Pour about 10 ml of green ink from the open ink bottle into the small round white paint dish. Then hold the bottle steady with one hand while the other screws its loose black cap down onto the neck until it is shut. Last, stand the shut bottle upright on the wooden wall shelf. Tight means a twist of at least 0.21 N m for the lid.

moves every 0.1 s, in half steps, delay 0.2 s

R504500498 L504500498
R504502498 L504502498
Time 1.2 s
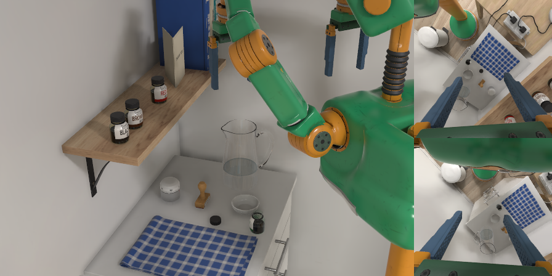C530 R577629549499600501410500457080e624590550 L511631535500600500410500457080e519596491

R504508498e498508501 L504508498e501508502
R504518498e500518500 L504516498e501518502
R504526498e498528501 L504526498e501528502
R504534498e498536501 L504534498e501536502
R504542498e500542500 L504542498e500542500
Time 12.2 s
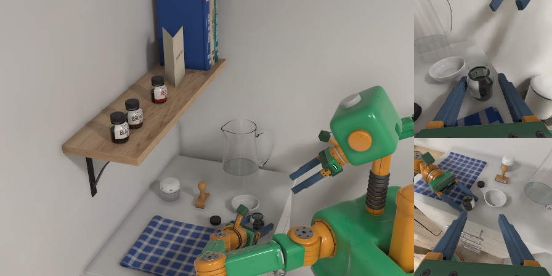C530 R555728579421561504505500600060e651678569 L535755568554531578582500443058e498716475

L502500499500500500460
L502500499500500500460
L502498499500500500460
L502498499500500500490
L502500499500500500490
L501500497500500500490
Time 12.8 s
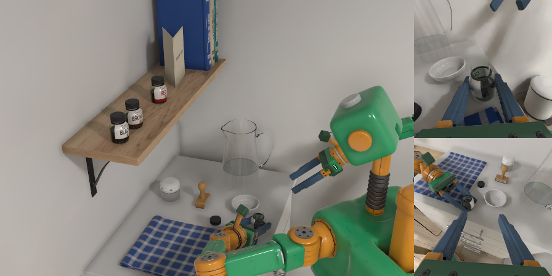C530 R555728579421561504505500600060e651678569 L535755568554531578582500443043e498716475

hold
hold
hold
hold
hold
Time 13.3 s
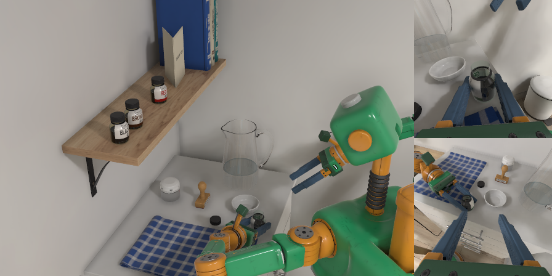C530 R555728579421561504505500600060e651678569 L535755568554531578582500443043e498716474

L502486499
L503470501503500501500
L499452507503500503500
L495440513507500506500
L488444527510498513500
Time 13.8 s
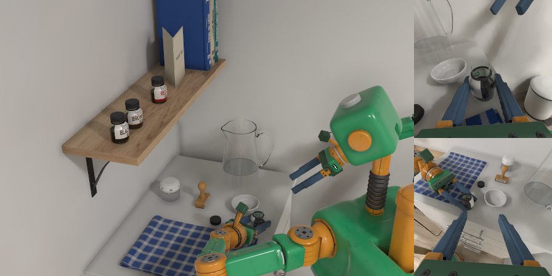C530 R555728579421562504505500600060e651678569 L535752568554531578582500443043e498716474

L481454541514498522500
L474466555518498527500
L469474559520496531500
L469478559521496532500
L469482555519498533500
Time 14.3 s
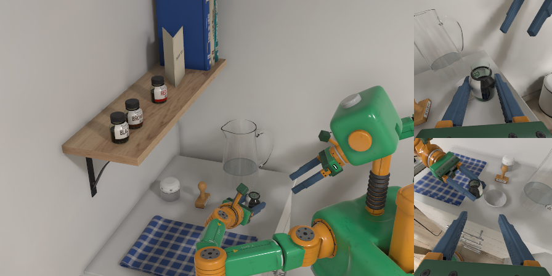C530 R555728579421561504505500600060e651678569 L530741576549532581581518444043e497714478

L475490548519502533500
L478498540517504534500
L483506531517506534500
L485510526514508533500
L487512525514510533500
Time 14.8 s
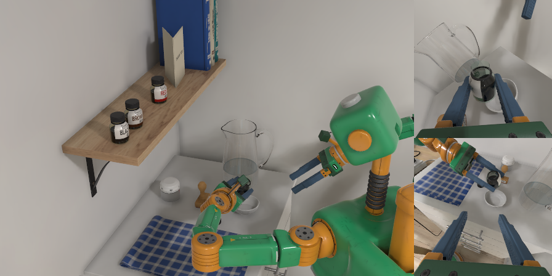C530 R555728579421562504505500600060e651678568 L523738590541531586571549449043e495713488

L489512524514510533500
L488512523514510533500
L489512520513508529500e501508523
L493510514510506522500e502506519
L495504509506504515500e501502513
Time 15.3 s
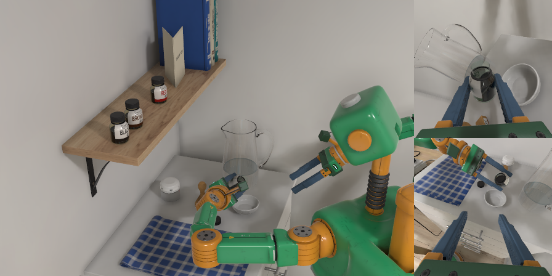C530 R555728579421562504505500600060e651678568 L519741597540531586548573452043e495716495

L499502503503502507500
hold
hold
L502498499
hold
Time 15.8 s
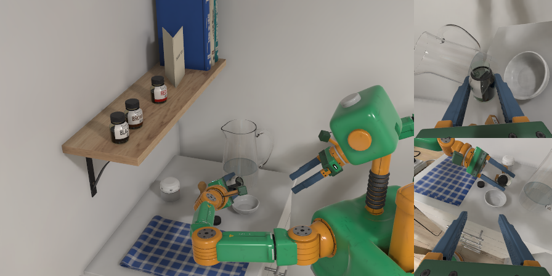C530 R555728579421561504505500600060e651678568 L518742600540531587537581454043e495717497

hold
L502500499502502505500
L502502499505504511500
L504504498509506520500
L504504498511508526500
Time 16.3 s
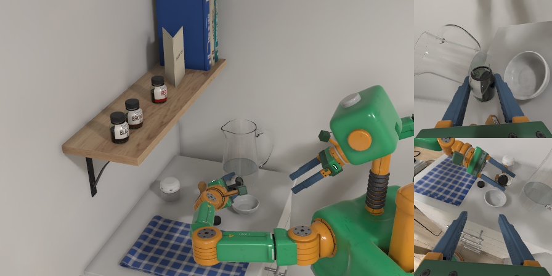C530 R555728579421561504505500600060e651678568 L517742600540531586536581454043e495717498

L504504500512510527500
L504504500512510527500
L503500501510508524500
L502496499509506520500
L504494498507506516500
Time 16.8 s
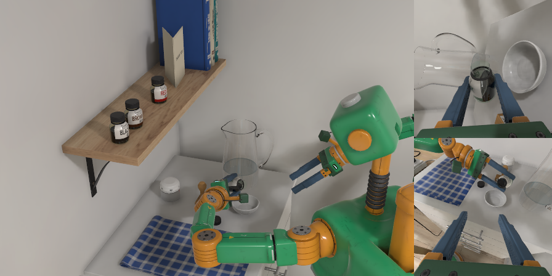C530 R555728579421561504505500600060e651678568 L518744600540531586514591461043e495719498

L504494498506506515500
L504494498506504515500
L504494498506504515500
L504494498506504513500
L504494500505504511500
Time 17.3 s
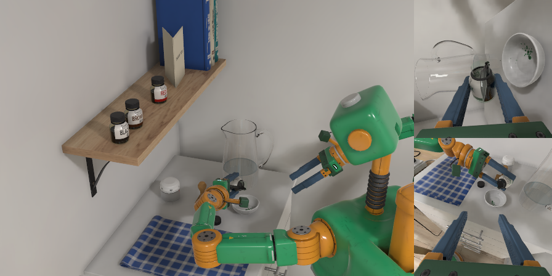C530 R555728579421561504505500600060e651678568 L518743600539531587497595468043e495719498

L503496501504504509500
L502496499503502507500
hold
hold
hold
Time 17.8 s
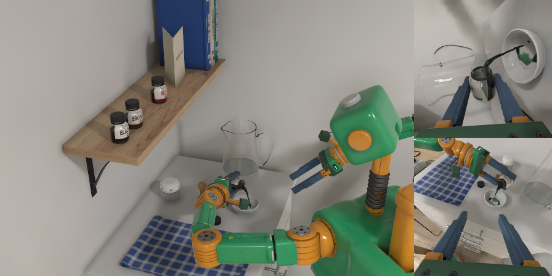C530 R555728579421561504505500600060e651678568 L518742601540531586488595471043e495719498

hold
hold
hold
hold
hold
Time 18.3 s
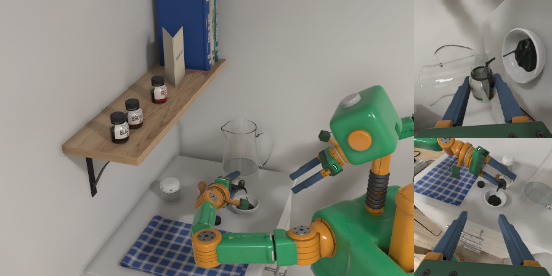C530 R555728579421561504505500600060e651678568 L518742600539531587488595471043e495719498

hold
hold
hold
hold
hold
